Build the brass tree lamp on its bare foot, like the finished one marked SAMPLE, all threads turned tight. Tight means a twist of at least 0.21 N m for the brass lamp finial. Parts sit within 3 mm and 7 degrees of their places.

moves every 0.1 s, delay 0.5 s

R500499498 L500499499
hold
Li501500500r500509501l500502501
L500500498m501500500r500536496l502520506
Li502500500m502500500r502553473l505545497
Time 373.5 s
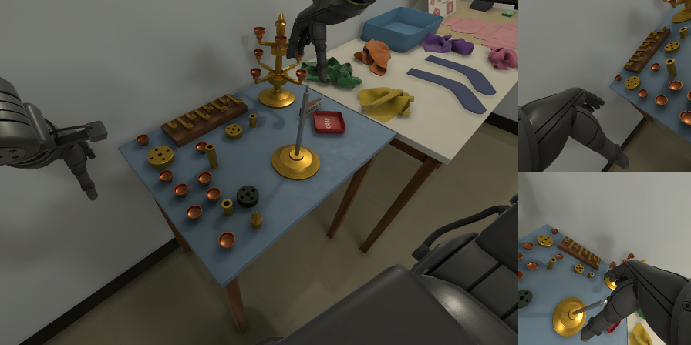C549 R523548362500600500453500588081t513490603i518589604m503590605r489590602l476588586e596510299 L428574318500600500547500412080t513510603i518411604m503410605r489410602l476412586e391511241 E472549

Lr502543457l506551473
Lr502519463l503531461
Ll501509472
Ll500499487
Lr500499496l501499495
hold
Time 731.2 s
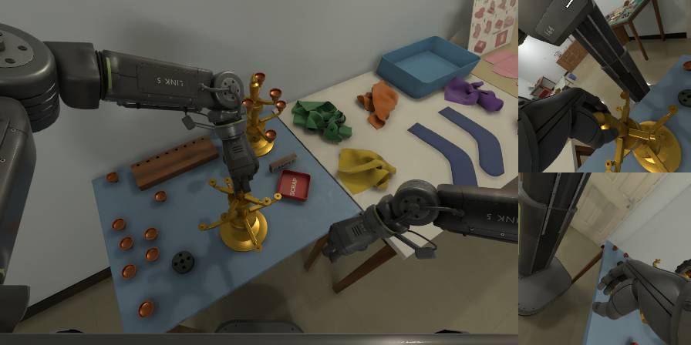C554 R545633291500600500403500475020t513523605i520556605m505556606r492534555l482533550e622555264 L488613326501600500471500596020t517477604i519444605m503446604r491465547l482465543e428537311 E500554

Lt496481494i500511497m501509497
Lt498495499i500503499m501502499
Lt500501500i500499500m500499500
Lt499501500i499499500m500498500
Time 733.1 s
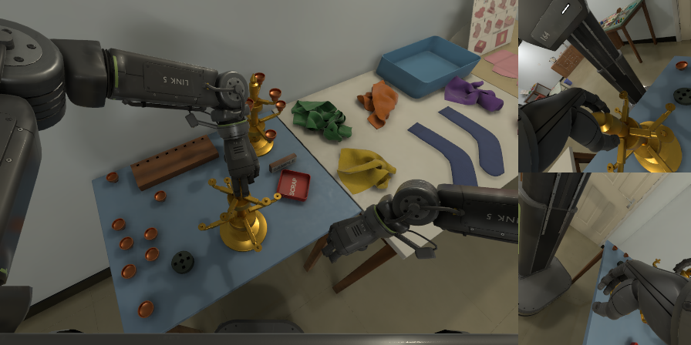C554 R545633291500600500403500475020t513523605i520556605m505556606r492534555l482533550e622556264 L488613326500600500466500594036t513486604i520436605m505437605r491466554l482466548e429536311 E500554

L499498499500460499500
hold
hold
hold
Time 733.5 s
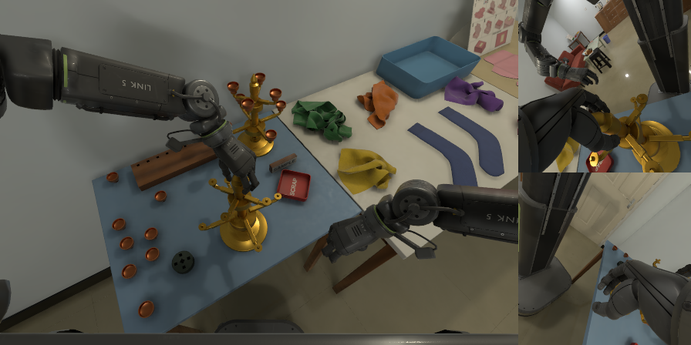C554 R545633291500600500403500475020t513523605i520556605m505556606r492534555l482533550e623556264 L488613326499600500415499552036t513486604i520436605m505437605r491466555l481466549e417530306 E500554

hold
Lt500499500i500501500l501501501
Lt500495500i500505500m500504500
hold
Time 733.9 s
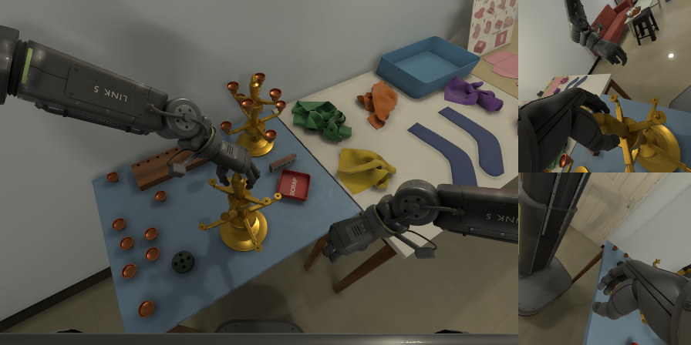C554 R545633291500600500403500475020t513523605i520556605m505556606r492534555l482533550e622556265 L488612326500600500400500504036t513486604i520436605m505437605r491466555l481466549e415521303 E500554

Lt500495500i500505500m500504500
Lt500496500i500505500m500504500
Lt499496500i500505500m500504500
Lt499501500i500500499m500504500
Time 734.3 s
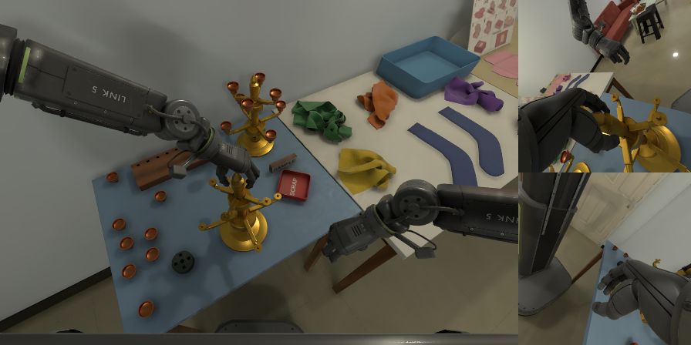C554 R545633291500600500403500475020t513523605i520556605m505556606r492534555l482533550e622556264 L488612326500600500400500502035t513485604i520437605m505437605r491466555l482467550e415521303 E500554

Lt500497499i500503499m500501500
Lt501484496i499509498m500506498r500500498l500500499
Lt502475492i498513497m500510496l500500498
Lr500500497l501500498
L500499498500515500500t502476492i498514496m500510496l501500498
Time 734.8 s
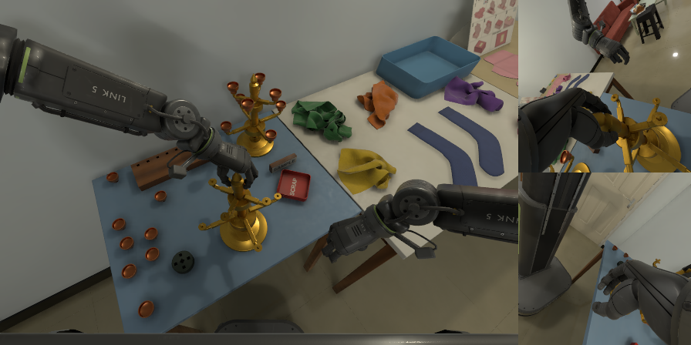C554 R545633291500600500403500475020t513523605i520556605m505556606r492534555l482533550e622556264 L488612326500600500400500502025t513481605i520442605m505443605r492466555l482467550e415521303 E500554

L500499498500535500500r500500498l501500498
L500499498500539500500t502475491m500511496r500500498l500500498
L499499498500528499500t501472489i498516495m500511495r500500498l500500498
Lt498469487i498519494m500512495r500500498l500500498
Lt496469486i498519493r500500498
Lt495469487r500499498l500499498
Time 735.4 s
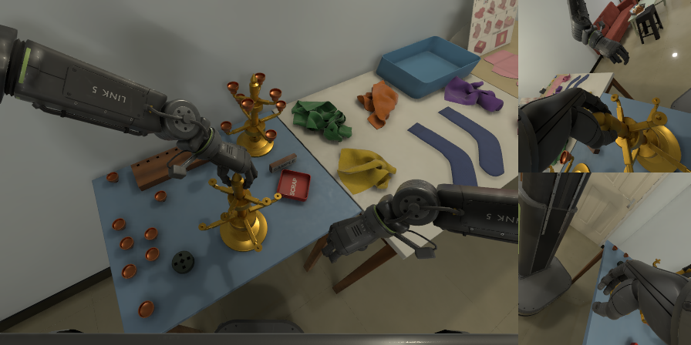C554 R545633291500600500403500475020t513523605i520556605m505556606r492534555l482533550e622556264 L488612326500600500400500505021t513478604i520444605m505444605r492466553l483467548e415522303 E500554

Lt494470487
L499499497500504501500m502512494r500499499
L499499497500515501500
L499499497500522501500
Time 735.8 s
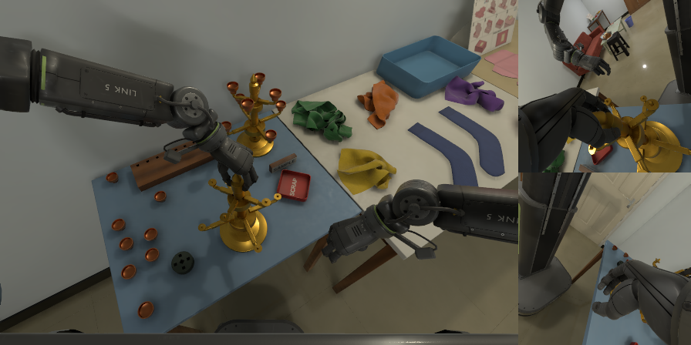C554 R545633291500600500403500475020t513523605i520556605m505556606r492534555l482533550e622555263 L488612326501600500407501537020t519478604i520443606m504446605r492466550l482467545e414529304 E500554

L499499497500520501500t493470486r500499499l500499500
hold
hold
Lt491470486
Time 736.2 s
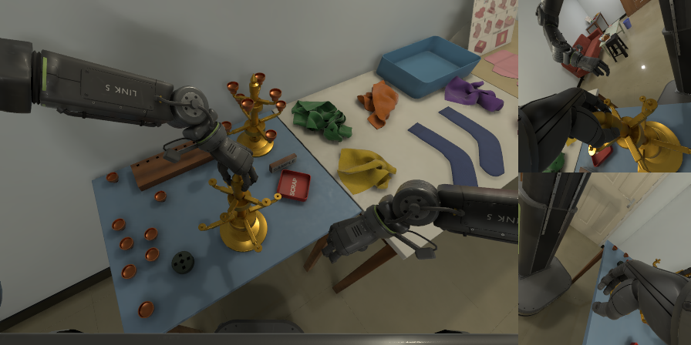C554 R545633291500600500403500475020t513523605i520556605m505556606r492534555l482533550e622555264 L488612326501600500408501539019t518477604i520444606m503446605r492465548l482466543e414530305 E500554

hold
hold
L499499496499510500500t490470486
L499499496499521500500
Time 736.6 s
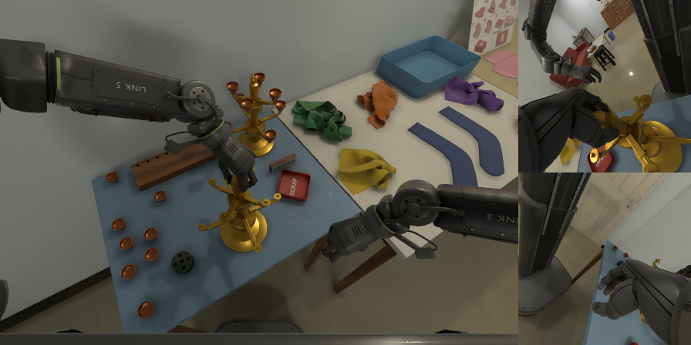C554 R545633291500600500403500475020t513523605i520556605m505556606r492534555l482533550e622555264 L488613326501600501417500556019t519477604i521443606m503446605r492465548l482465543e416532306 E500554

L499499496500523501500t489470486
L499499496500517501500
hold
Lt488470486
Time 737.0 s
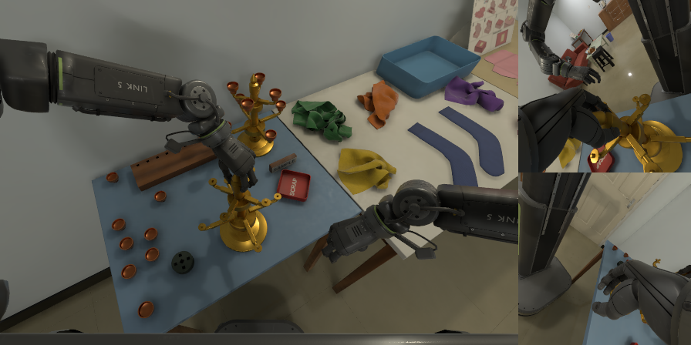C554 R545633291500600500403500475020t513523605i520556605m505556606r492534555l482533550e622555264 L488613326501600501418500557019t518477604i521443606m503446605r492464547l482465543e416532306 E500554

hold
hold
Lt493479492i498513496m501508496
Lt497495499i500503499m500502499
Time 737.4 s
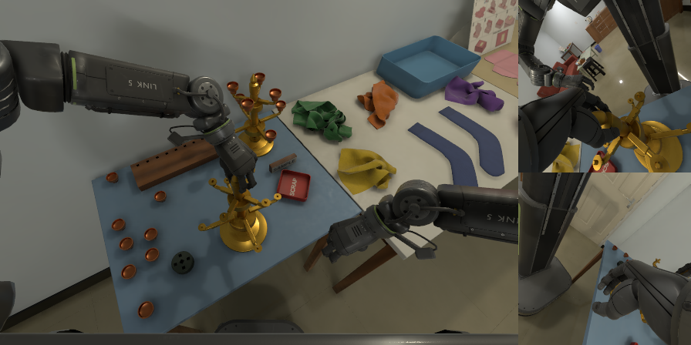C554 R545633291500600500403500475020t513523605i520556605m505556606r492534555l482533550e622555263 L488613326501600500429500571019t518477604i520443606m503446604r492464547l482465543e419534308 E500554

Lt500501500i500499500m500499500
L498499497t500501500i500498500m500498500
Lt500501500i500498500m500498500
Lt500501500i500497500m500498500
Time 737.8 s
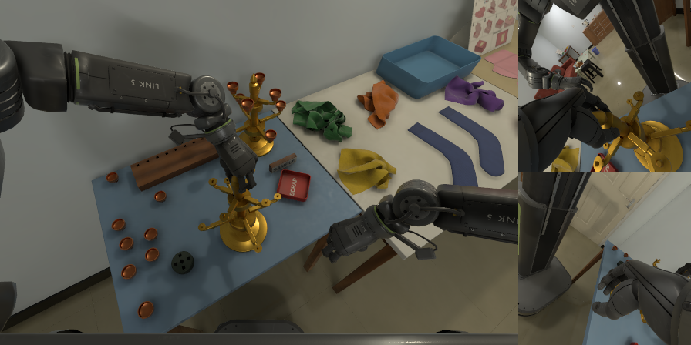C554 R545633291500600500403500475020t513523605i520556605m505556606r492534555l482533550e622555263 L488613326501600500431501573020t518477604i520443606m503446604r492464547l482465543e420534308 E500554

Lt499506500i500494500m501493500r500500501l500500501
Lt496509500i500492500m502490501r500501504l500501503
Lt496507500i499494500r500501503l500501502
Lt496503500m501496500r500501505l501501504
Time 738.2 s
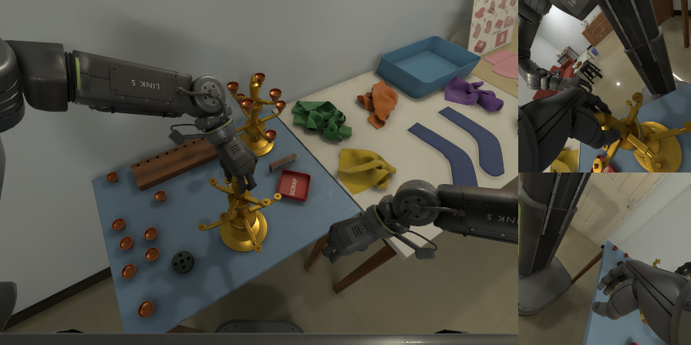C554 R545633291500600500403500475020t513523605i520556605m505556606r492534555l482533550e622556264 L488612326501600500432500573024t518480605i521442606m503444605r492464547l482465543e420534309 E500554

Lm501499500r500501504l500500503
Lr500501504
Ll500500501
Ll501501502
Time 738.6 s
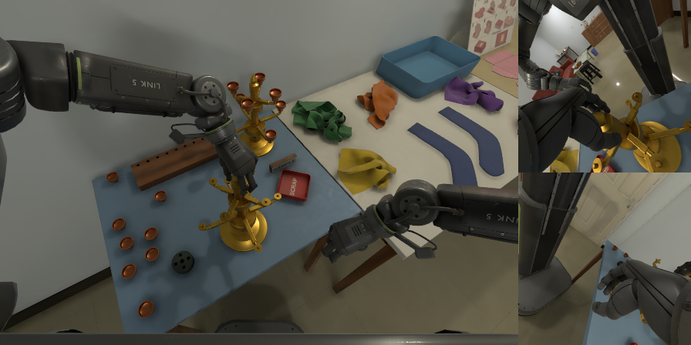C554 R545633291500600500403500475020t513523605i520556605m505556606r492534555l482533550e622556264 L488613326500600500432500574039t516487605i521434606m504436605r492465550l482466545e420534309 E500554

Li500501500
hold
L499497499
L499493499
L499488499
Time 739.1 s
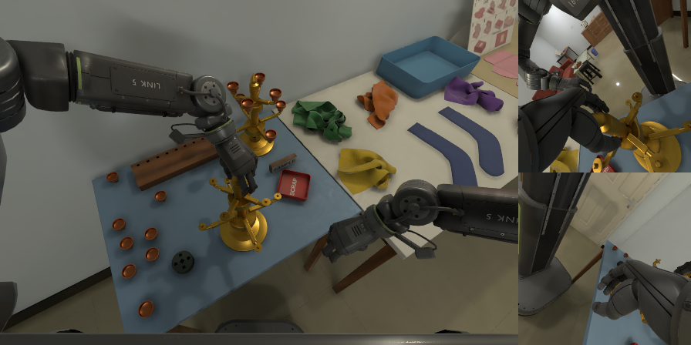C554 R545633291500600500403500475020t513523605i520556605m505556606r492534555l482533550e622556264 L488613326500600500432500574042t513488605i520433606m505434605r492467555l482467549e420534309 E500554

L499484498
L499483498
L499482499
L499482499
L500482499
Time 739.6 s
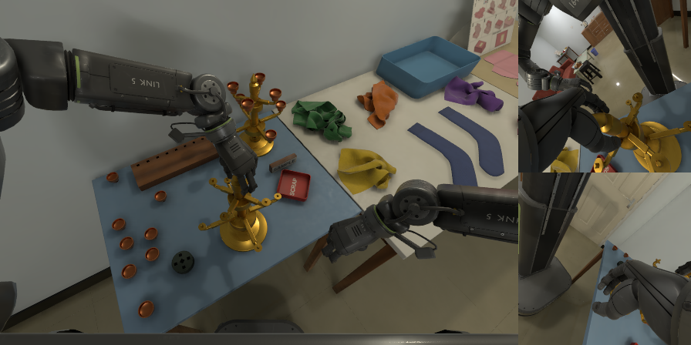C554 R545633291500600500403500475020t513523605i520556605m505556606r492534555l482533550e622556264 L488611326500600500432500574042t513488605i520434606m505434605r492467555l482467550e420534308 E500554

L500483499
hold
L499494498
hold
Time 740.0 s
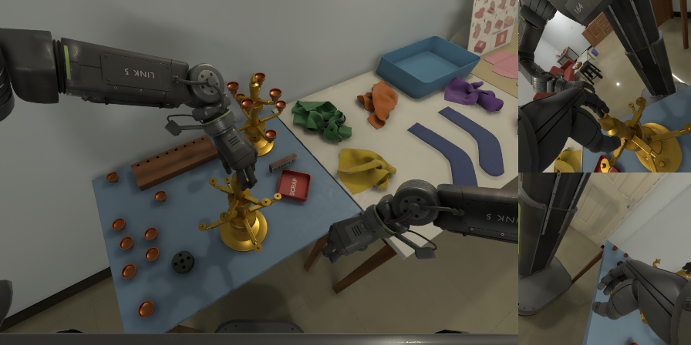C554 R545633291500600500403500475020t513523605i520556605m505556606r492534555l482533550e622556264 L488606326500600500432500574042t513488605i520434606m505434605r492467555l482467550e419531307 E500554

hold
L499499499
Lt500501500i500499500m500499500
L496496497500499500500t500506500i500494500m500494500
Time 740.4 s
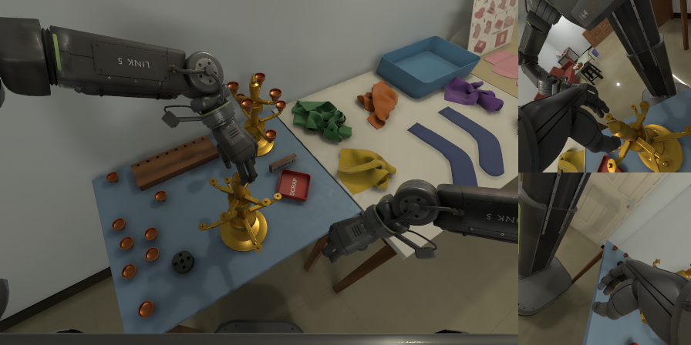C554 R545633291500600500403500475020t513523605i520556605m505556606r492534555l482533550e622556264 L488602326500600500432500574042t513488605i520434606m505434605r492467555l482467550e419529307 E500554

L491491495500497500500
L480496489500495500500e479492488
L468507482500492500500e469495483
L458522477500489500500e458505478
L452533473500485500500e449521473
L450540472500483500500e445534468
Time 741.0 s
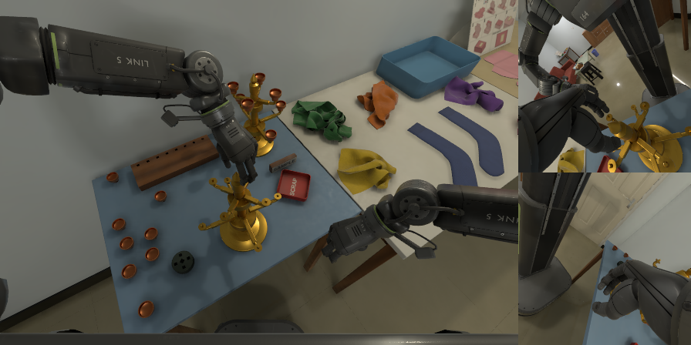C554 R545633291500600500403500475020t513523605i520556605m505556606r492534555l482533550e622556264 L488601326500600500432500573045t513490605i520432606m505432605r492467555l482467550e418528307 E500554

L450543473500481500500e443540461
L449543475500479500500e448542456
L449543476500477500500e452539451
L447543479500476500500e459535447
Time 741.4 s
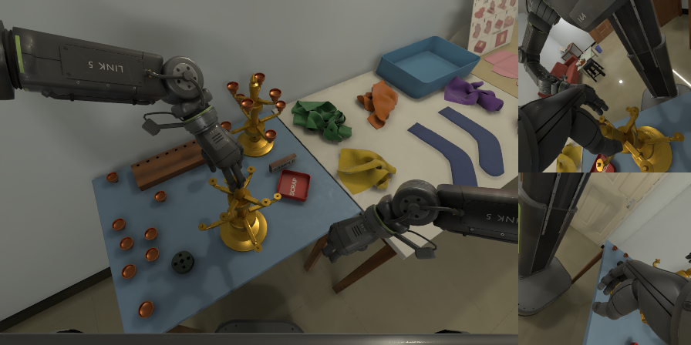C554 R545633291500600500403500475020t513523605i520556605m505556606r492534555l482533550e622556264 L480602322500600500427500568053t513494605i520428606m505428605r492467555l482467550e410527302 E500554

L445542483500476500500e465530447
L443541487500476501500e471528447
L441540491500476501500e477522451
L439538496500476501500e483513459
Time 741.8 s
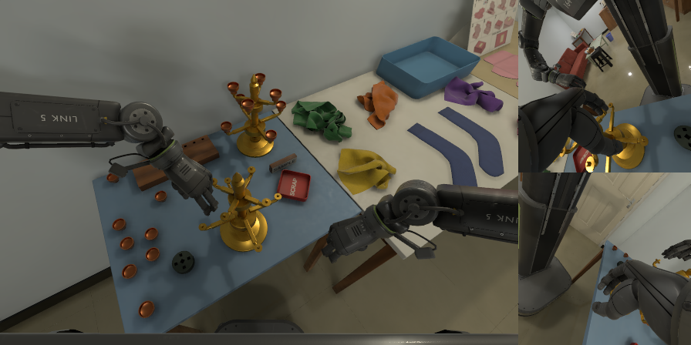C554 R545633291500600500403500475020t513523605i520556605m505556606r492534555l482533550e623556264 L464616314501600500414500552053t513494605i520428606m505428605r492467555l482467550e392538291 E500554

L438537500500476501500
L438535504500477501500
L438535506500479501500
L440536508500481501500
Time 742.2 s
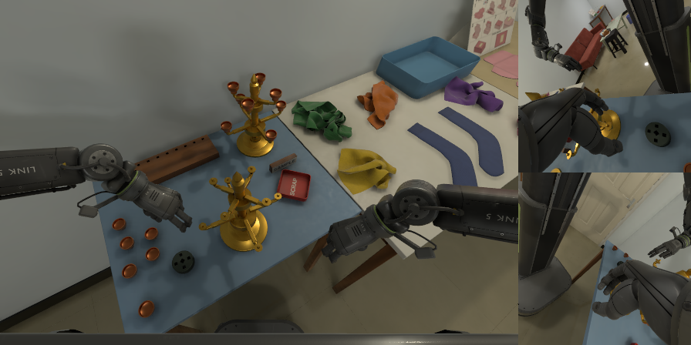C554 R545633292500600500403500475020t513523605i520556605m505556606r492534555l482533550e623556265 L447629309501600500404501527053t513494605i520428606m505428605r492467555l482467550e379549274 E500554

L442537508501482501500
L451538508501485501500
L462537506501488501500
L475534503501492501500
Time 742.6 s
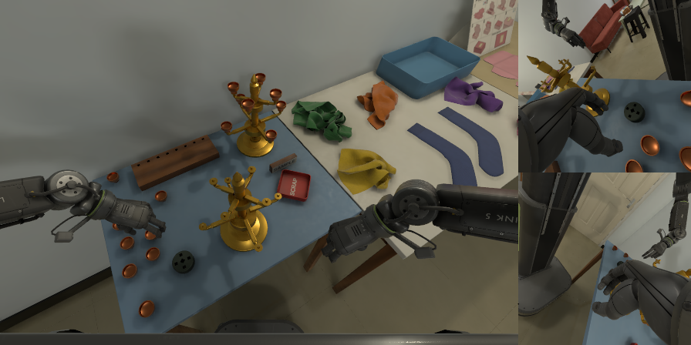C554 R545633292500600500403500475020t513523605i520556605m505556606r492534555l482533550e623556265 L427642309501600500400501500053t513494605i520428606m505428605r492467555l482467550e374553262 E500554

L487528502
L495520500
hold
hold
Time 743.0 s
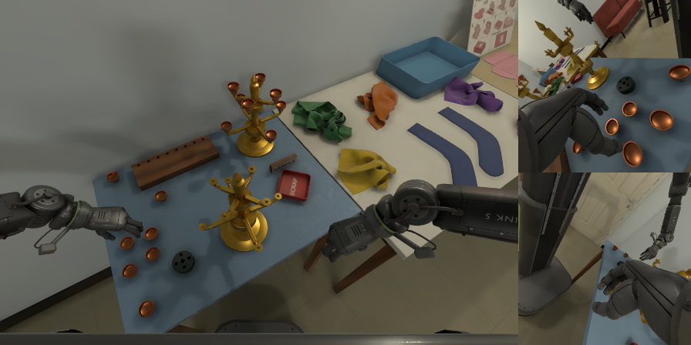C554 R545633292500600500403500475020t513523605i520556605m505556606r492534555l482533550e623556265 L409654312501600500402501480053t513494605i520428606m505428605r492467555l482467550e374557261 E500554

L501500499500500500500
hold
hold
hold
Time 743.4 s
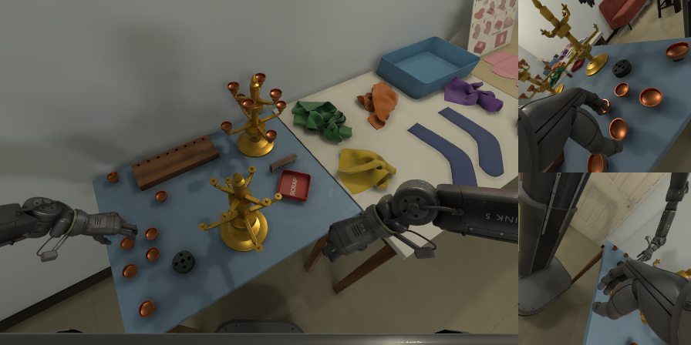C554 R545633292500600500403500475020t513523605i520556605m505556606r492534555l482533550e623556265 L402664313500600500404500473053t513494605i520428606m505428605r492467555l482467550e376563264 E500554

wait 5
L501499499
hold
hold
L501505500
L501510500
L502515500
L501516499
L501516499
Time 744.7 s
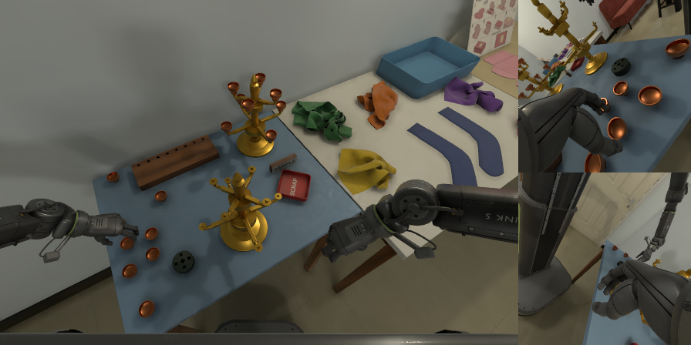C554 R545633292500600500403500475020t513523605i520556605m505556606r492534555l482533550e623556265 L402665313500600500404500473053t513494605i520428606m505428605r492467555l482467550e377563264 E500554

L501514499
L501510499
L500505499
hold
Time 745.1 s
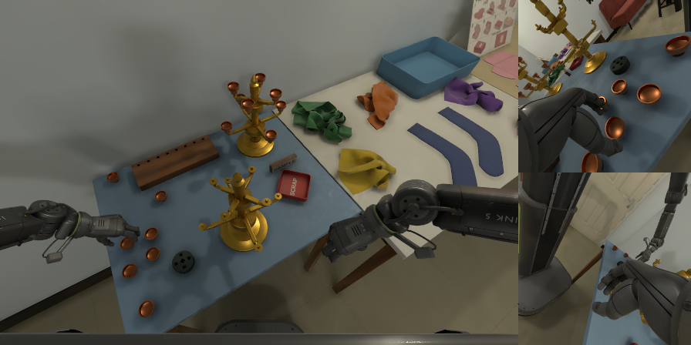C554 R545633292500600500403500475020t513523605i520556605m505556606r492534555l482533550e623556265 L403668314500600500404500473053t513494605i520428606m505428605r492467555l482467550e378565265 E500554

hold
hold
Lt500497500i500502500m500503500
Lt500494500i500504500m500505500
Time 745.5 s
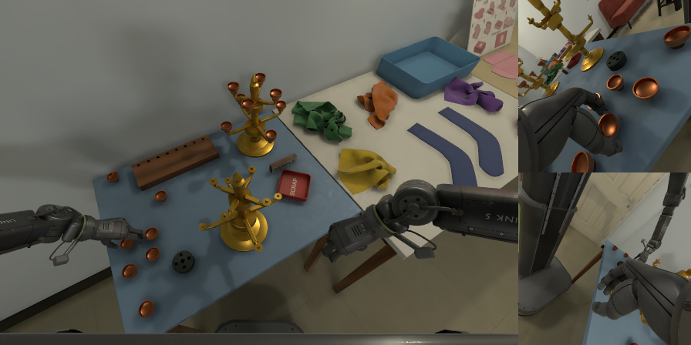C554 R545633292500600500403500475020t513523605i520556605m505556606r492534555l482533550e623556265 L403672314500600500404500473053t513494605i520428606m505428605r492467555l482467550e379569267 E500554

Lm500505500
Lt500495500i500504500m500505500
Lt500496500i500505500m500505500
Lt500496500i500505500m500505500
Lt500496500i500505500m500505500
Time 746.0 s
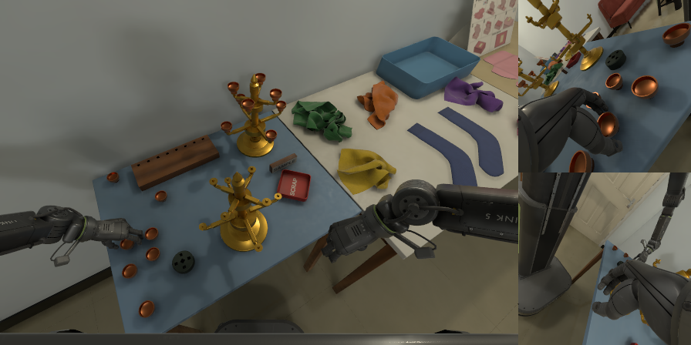C554 R545633292500600500403500475020t513523605i520556605m505556606r492534555l482533550e623556265 L403673313500600500404500473051t513493605i520429606m505429605r492467555l482467550e380569267 E500554

Lt500496500i500506500m500505500
Lt500501500i500506500m500501500
Lt500499500i500501500m500501500
Lt500494499i500502499m500503499
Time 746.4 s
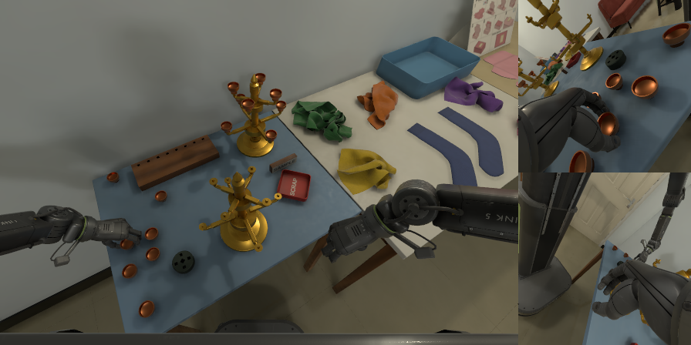C554 R545633292500600500403500475020t513523605i520556605m505556606r492534555l482533550e623556265 L403673313500600500404500473038t513487605i520435606m505436605r492467555l482467550e380569267 E500554

Lt500488498i500504499m500505498r500500498l500500498
L501498499t500489498i500504499
L501494499i499504499m500505498r500500497
L501488499i499505499m500506499l501500498
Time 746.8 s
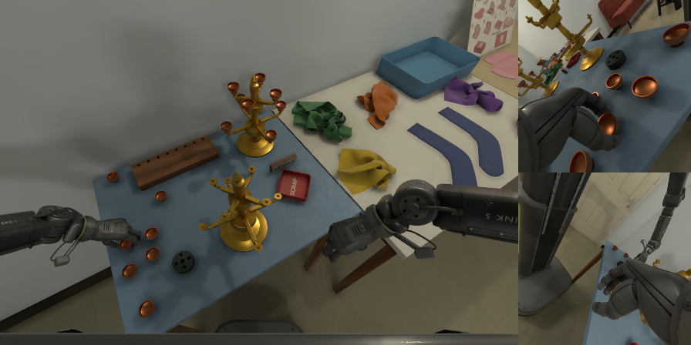C554 R545633292500600500403500475020t513523605i520556605m505556606r492534555l482533550e623556265 L403673313500600500404500473035t513487605i520440606m505439606r492467555l482467550e380569267 E500554

L501483499t501490499r500500498
L502479500500501500500r500500498l500500498
L510473500500504500500t501489498r500500498l500500498
L520466500500507500500r500500498
L534461501500513500500t501488498r500500498l500500498
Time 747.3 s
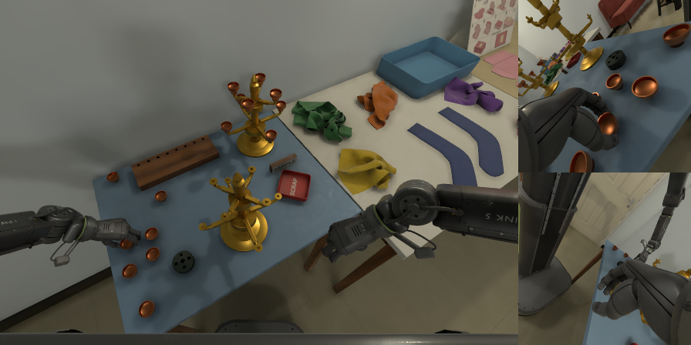C554 R545633292500600500403500475020t513523605i520556605m505556606r492534555l482533550e623556265 L403673313500600500404500473032t513485604i520440605m505439605r492467553l482467548e379569267 E500554

L546458501500517500500t501487498i499506499m500507498l500499498e498478506
L555458501500522500500r499499498e502480514
L560458502500524500500
L562460501499526500500l500499499
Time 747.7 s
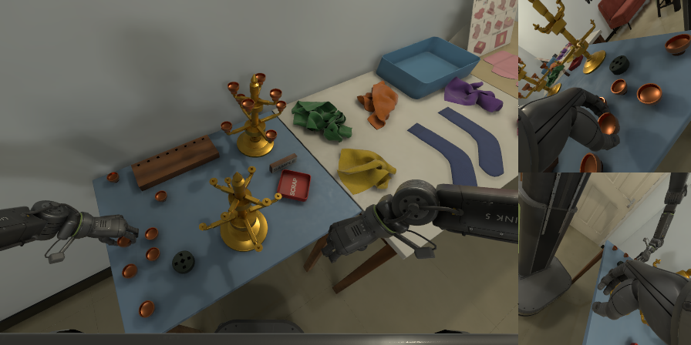C554 R545633292500600500403500475020t513523605i520556605m505556606r492534555l482533550e623556265 L404667314500600500403500474032t513485605i520440605m505439606r492467551l482467546e377565265 E500554

L563462501499527500500
L564464501500527500500
L564465501500527499500r500499500
L565469501500524499500
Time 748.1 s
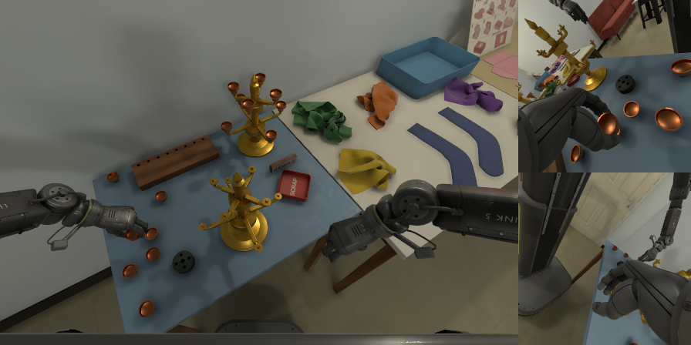C554 R545633292500600500403500475020t513523605i520556605m505556606r492534555l482533550e623556265 L416654314500600501400500491032t513484605i520440605m506439606r492467549l482466544e376558266 E500554

L563474501499521499500e531490544
L554486501500516500500
L542499500500512500500r500499499
L526510499
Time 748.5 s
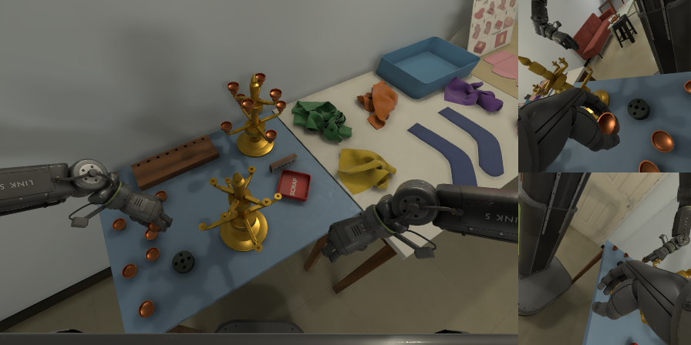C554 R545633292500600500403500475020t513523605i520556605m505556606r492534555l482533550e623556265 L436642315500600501402499520032t513484605i520440605m506439606r491466548l482465543e380553275 E500554

L513515499
L504512499
hold
hold
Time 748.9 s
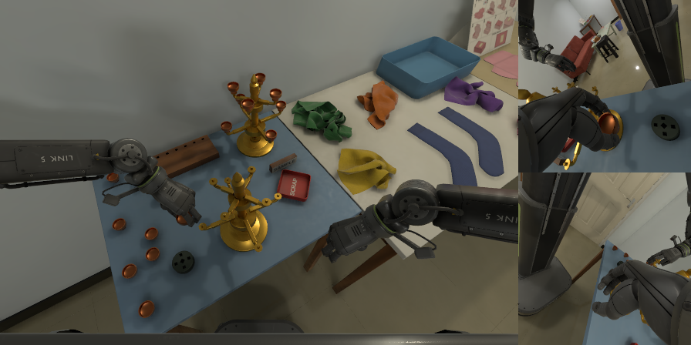C554 R545633292500600500403500475020t513523605i520556605m505556606r492534555l482533550e622556265 L456633315500600500410500544032t513484605i520440605m506439606r492465548l482465543e389550288 E500554

hold
hold
hold
hold
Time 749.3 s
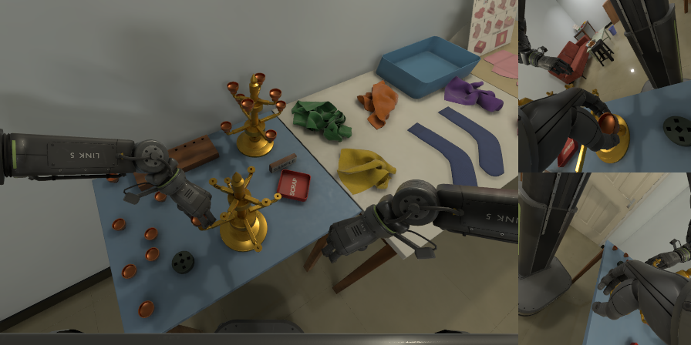C554 R545633291500600500403500475020t513523605i520556605m505556606r492534555l482533550e622556264 L463637315500600500413500549032t513484605i520440605m506439606r492464547l482465543e394552293 E500554

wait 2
L499501498
L499503498
L499505498
L500506499
L500506499
L500505499
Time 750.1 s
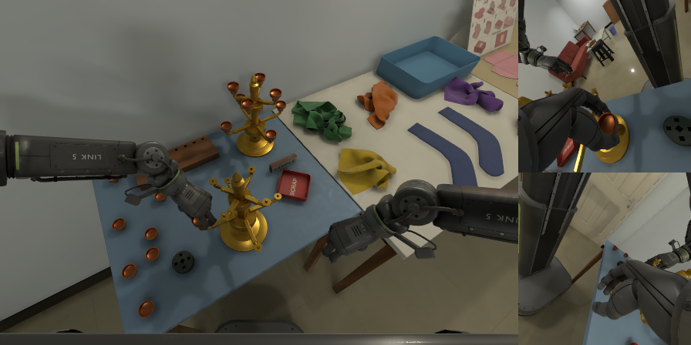C554 R545633291500600500403500475020t513523605i520556605m505556606r492534555l482533550e623556264 L463638315500600500413500549032t513484605i520440605m506439606r492464547l482465543e394553293 E500554

L500504499
L500504499
L500504500
L500503500
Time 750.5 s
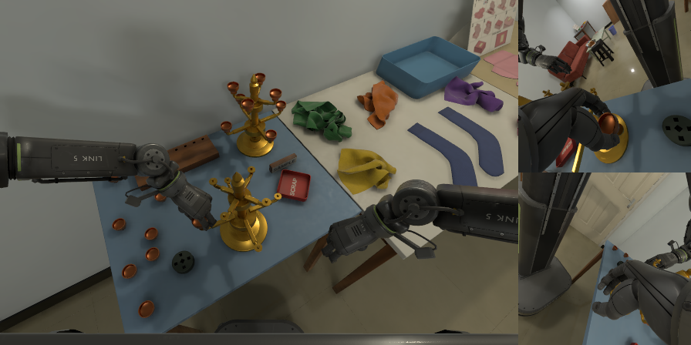C554 R545633291500600500403500475020t513523605i520556605m505556606r492534555l482533550e623556264 L463639315500600500413500549032t513484605i520440605m506439606r492464547l482465543e394553293 E500554

L500502501
L500502501
hold
hold
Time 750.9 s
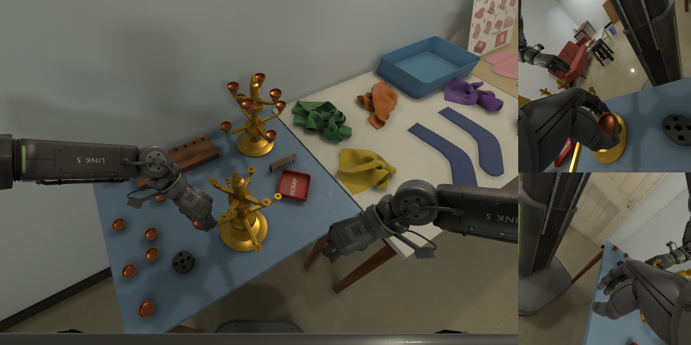C554 R545633291500600500403500475020t513523605i520556605m505556606r492534555l482533550e622556264 L463641315500600500413500549032t513484605i520440605m506439606r492464547l482465543e395554294 E500554

hold
hold
hold
hold
